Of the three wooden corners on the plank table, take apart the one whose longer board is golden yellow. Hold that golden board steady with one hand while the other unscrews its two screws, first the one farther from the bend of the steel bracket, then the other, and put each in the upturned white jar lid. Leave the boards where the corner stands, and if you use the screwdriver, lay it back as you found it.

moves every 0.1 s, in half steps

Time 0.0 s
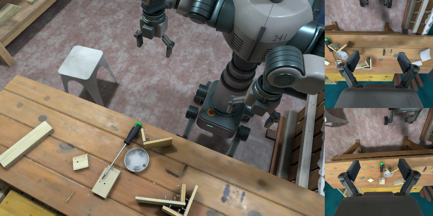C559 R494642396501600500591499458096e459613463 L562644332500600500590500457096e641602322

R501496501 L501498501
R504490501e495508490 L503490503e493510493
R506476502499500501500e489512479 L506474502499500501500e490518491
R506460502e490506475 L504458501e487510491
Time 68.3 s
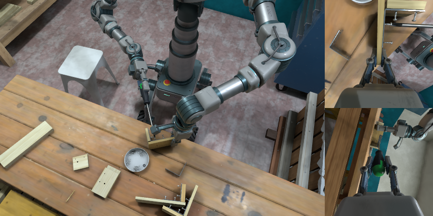C559 R483693389526501403533406508030e425689508 L512699336484599496478500598008e589628381

R505496491
R505496486498500509500e512508487
R505496488487500548500e497498479
R504498493477500586500e472480462
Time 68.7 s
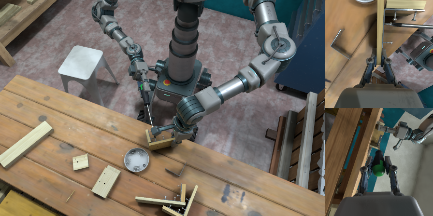C559 R484693388525501403547412511030e426689507 L513699336484599496476500597008e589628381

R502498494474498605500e457468452
R501498493473498609500
R501496493471496611500e465468453
R501494493471496611500
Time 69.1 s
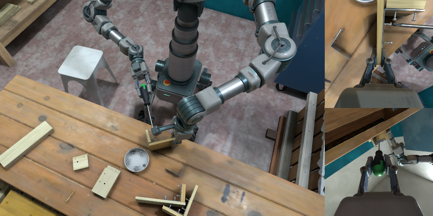C559 R483694387523502403594476522030e417683499 L513699336483598496476500597008e589628381

R502494494471496611500e475468456
R502494494471496611500
R502494494471496611500
R502494494471496611500e481472461
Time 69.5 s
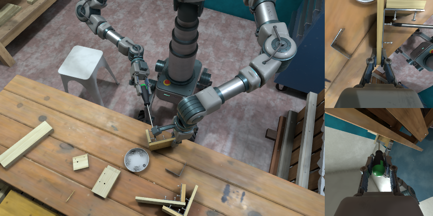C559 R482694387522501402586548519030e413677492 L513699336483598496476500597008e589628381

R502492494473496612500
R502492494473496612500
R504494496473498609500e488474462
R502492494471498611500
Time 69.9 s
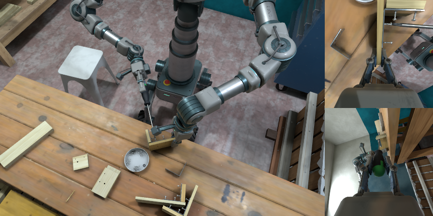C559 R482693387522499403521598504030e409672486 L513699336483599496476500597008e589628381

R504492493473498612500
R505492494471500611500e492476466
R504492496470500610500e494476465
R505490494471498611500e494476468
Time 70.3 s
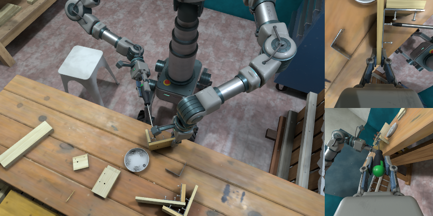C559 R482693387523499403443581486030e407667481 L513699336483598496476500597008e589628381

R505490494470498612500e497478468
R507492495468496611500e498476466
R510492495467496610500e499476467
R510492495470496610500e499476467
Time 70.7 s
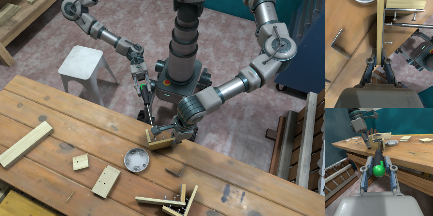C559 R482693387523499403403498477030e406662475 L513699336483598496476500597008e589628381

R510494495470494610500e499474467
R510494495470494610500e499472467
R510496495471494611500e502472464
R508498497473496612500e501470463
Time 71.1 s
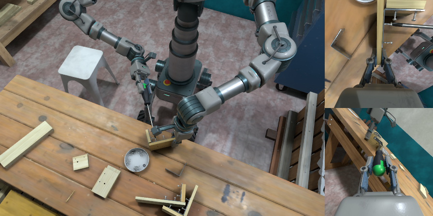C559 R483692388524499403437424485030e406657469 L513699336483599496476500597008e589628381

R508498497473496612500e503470463
R507498495473496612500e505468464
R505498494471496611500e506470463
R502498494472498604500e510468458
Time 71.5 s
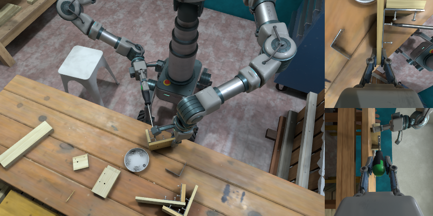C559 R484693388525501403514401503030e407652463 L513699336483598496476500597008e589628381

R502496494481498566500
hold
hold
R502494494497498503500
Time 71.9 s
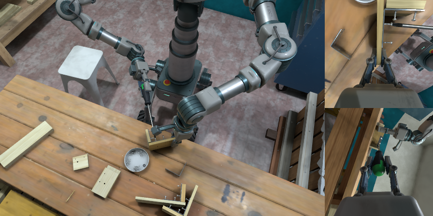C559 R484694388525502403541409509030e407649460 L513699336483598496476500597008e589628381

hold
hold
R501494501
R499492507500498494500
R499492507509498457500e496504510
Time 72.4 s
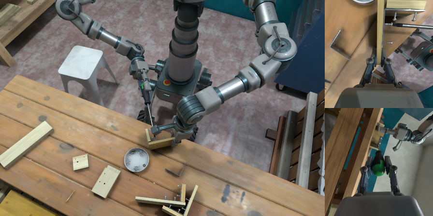C559 R483693389525502403539408508030e407649461 L512699336483598496478500597008e589628381

R501492501519500415500e495514517
R501492499525500396500e496524526
R500492500528500393500e495524527
R497494500528500393500e496522526
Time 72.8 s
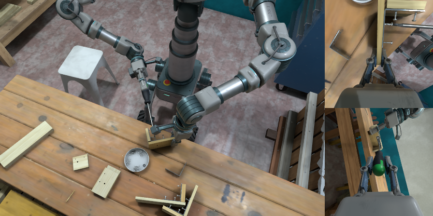C559 R483692389526500403469405492030e405653466 L512699336484599496478500598008e589628381

R499496499528500393500
R499496499530500393500
R500496500532500392500e500520524
R499498499532498392500
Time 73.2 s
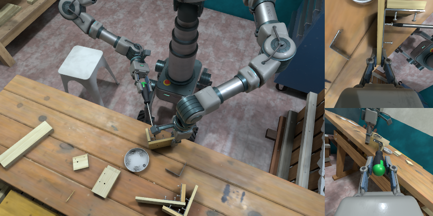C559 R483692389525498403415452479030e405659472 L513699336484599496478500598008e589628381

R499500499530496393500
R500500500530496393500e501516520
R501498501529496392500
R503498500529496392500
